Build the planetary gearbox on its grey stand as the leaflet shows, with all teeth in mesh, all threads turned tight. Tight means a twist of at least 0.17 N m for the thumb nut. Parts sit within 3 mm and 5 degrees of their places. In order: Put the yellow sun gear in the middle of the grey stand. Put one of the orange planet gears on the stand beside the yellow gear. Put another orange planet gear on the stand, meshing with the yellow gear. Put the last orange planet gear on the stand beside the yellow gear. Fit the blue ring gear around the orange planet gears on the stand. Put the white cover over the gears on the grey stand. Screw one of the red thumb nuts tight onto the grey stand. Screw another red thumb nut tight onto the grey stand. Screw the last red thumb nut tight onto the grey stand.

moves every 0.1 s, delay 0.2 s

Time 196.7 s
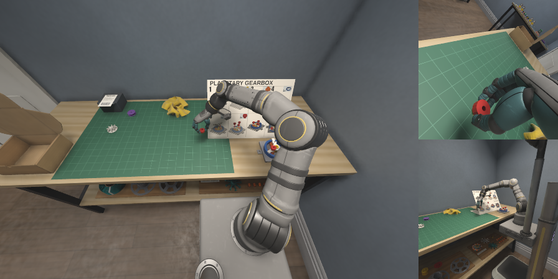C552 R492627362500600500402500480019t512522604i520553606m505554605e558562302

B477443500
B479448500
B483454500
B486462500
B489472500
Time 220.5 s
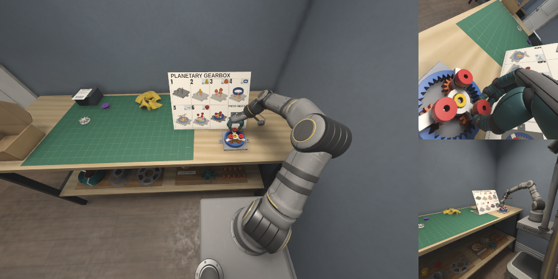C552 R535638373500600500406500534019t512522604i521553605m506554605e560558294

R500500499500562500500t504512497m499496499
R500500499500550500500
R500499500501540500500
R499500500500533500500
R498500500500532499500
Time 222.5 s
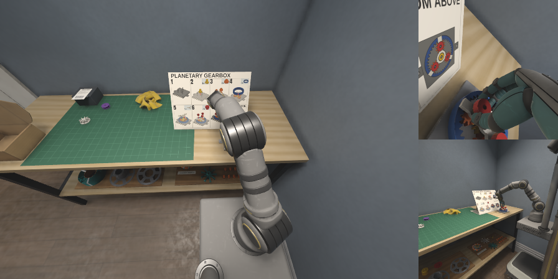C552 R535638373500600500599500488019t514523605i520555606m505555605e519562301

R500499500500455500500t500498500i499501500m500501500
R500499500500439500500t500497500i500502500m500502500
R500500500500433500500t500496500i500506500m500504500
R500500500500432500500t499497500i500504499m500504500
R500500499500434500500m500502500
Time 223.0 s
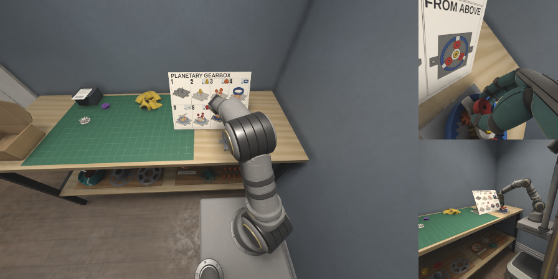C552 R535638373500600500592500539024t514520605i520558606m505557605e525553290

R500499499500444500500
R500499500501455500500i500499500
R501499501501463501500
R501500501500466501500
R502500501500468500500
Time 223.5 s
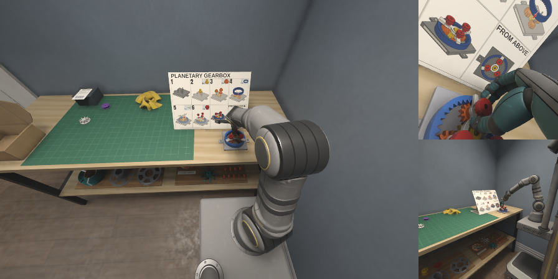C552 R534638372500600499530500596030t513518605i520561605m505560605e535548281

R502499501500468499500
R501499501500468500500
R501499501500468500500
R500499501500460501500
R500499501501448501500e537512518
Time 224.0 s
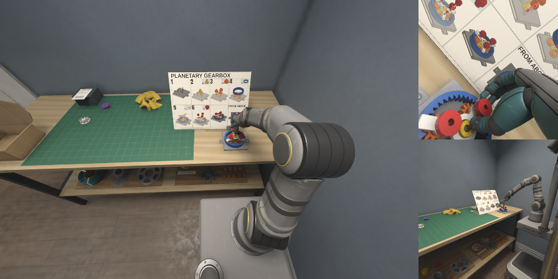C552 R535638372501600499481501598029t513518605i520560605m505560605e544549282

R500499501501438501500
R501499501501433501500
R501499501500432501500
R502500500500432501500
R502501500500432500500
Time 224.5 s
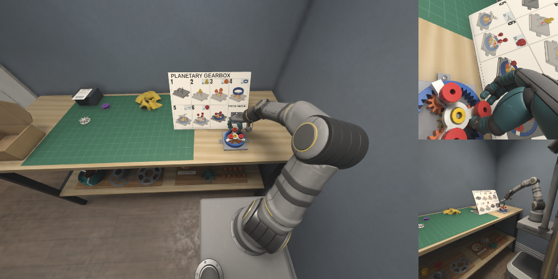C552 R534638373500600500414500552029t513518605i520560605m505560605e560557294

R502501500500432500500
R501501500500432499500
R500500500499432499500
R500500499499433499500
R500500499499433499500t500501500m501499500
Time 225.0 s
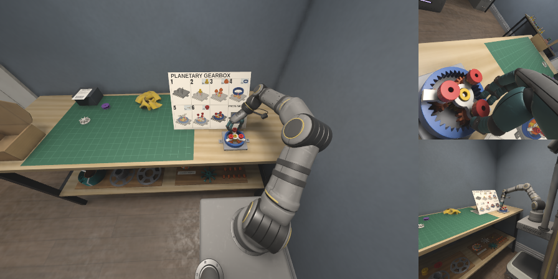C552 R535638373500600501412500452029t513518605i520560605m505560605e561576314

R500499499500446499500t500505500i500495500m501495500
R499499500500467499500m500495500
Rt500505500i500495500m500494500
Rt499500500i500495500m500494500
Ri500499500m500494500
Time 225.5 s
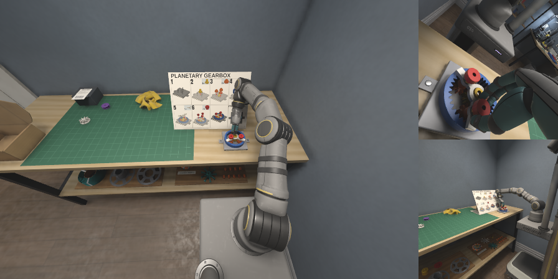C552 R535638373500600500473500404022t513521605i520556605m505556605e550586322

R500499500500500500500t500504499i499499499m500499499
Rt500509498i499497499m500498498
Rt501511498i499496499m500497498
R501499500500514500500t500509498
R501499500500536500500
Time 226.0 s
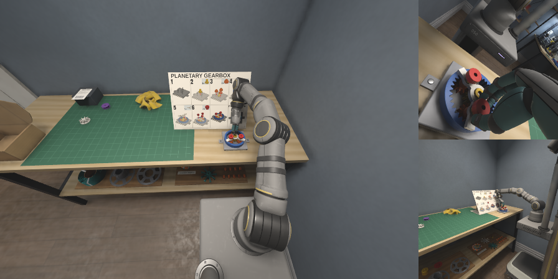C552 R535638373500600500474500403019t513522605i520555605m506554605e550586322

R501499499500555500500m499496498
R500499499500565501500
R500499499500567501500t502510498i499495499m499495498
R500499500500568501500t502511497m500495498
R500499500500568501500t503512497
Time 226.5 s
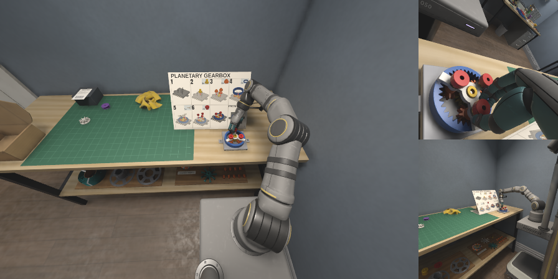C552 R535638373500600500415500447019t512522605i520554605m505553605e561575313

R500499500500568501500
R500499499500568500500
R500499499500567500500
R500500499500567500500
R500500499500567500500
